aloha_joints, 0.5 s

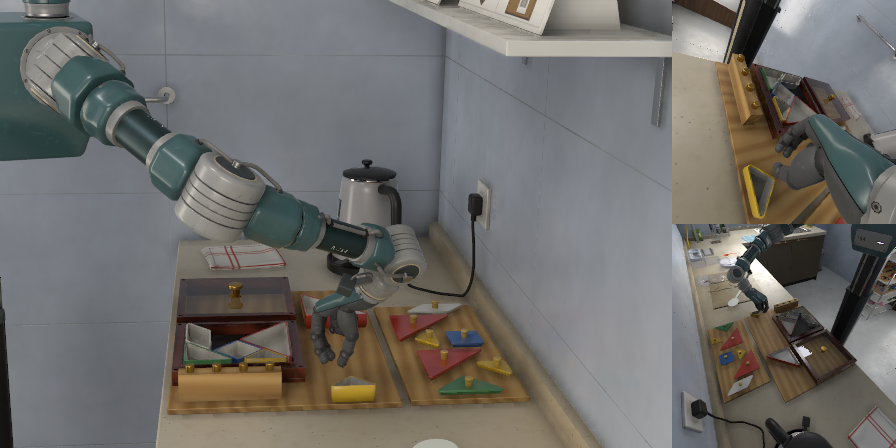R joints 48 58 -70 73 111 -81 -116, 439 -302 70, 0 3 -100, -49 87 3, 14, tips 15 33 124, 23 61 125, 6 62 125, -10 40 66, -21 39 59. Torso joints 817. Base. Camera -150 -1790 744, 35 90 -27, 93 -36 2
[0.830, 1.004, -1.216, 1.266, 1.943, -1.419, -2.018, 0.14, 0.015, 0.033, 0.124, 0.023, 0.061, 0.125, 0.006, 0.062, 0.125, -0.010, 0.040, 0.066, -0.021, 0.039, 0.059, 0.817, 0.000, 0.000, 0.000]

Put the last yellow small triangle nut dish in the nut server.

[0.840, 0.958, -1.213, 1.133, 1.932, -1.472, -2.097, 0.14, 0.015, 0.032, 0.124, 0.023, 0.061, 0.125, 0.006, 0.062, 0.125, -0.010, 0.040, 0.066, -0.021, 0.039, 0.059, 0.817, 0.000, 0.000, 0.000]
